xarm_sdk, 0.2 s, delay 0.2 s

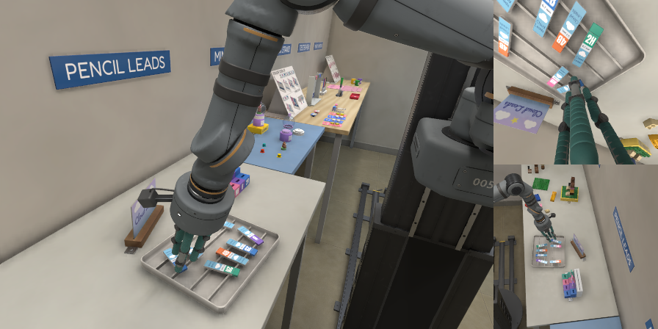R 277 -479 867, -8 -33 -94, 21 92 -34, 30. Base. Camera 639 -190 1293, -83 -36 -43, -43 90 5
arm.set_servo_cartesian([277.1, -478.6, 866.5, -160.0, 0.1, 167.0])
arm.set_gripper_position(199)
base.move(0.0, 0.0, 0.0)

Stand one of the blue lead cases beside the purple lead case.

arm.set_servo_cartesian([282.4, -480.2, 862.6, -159.9, 0.2, 156.3])
base.move(-0.1, 0.0, 0.0)
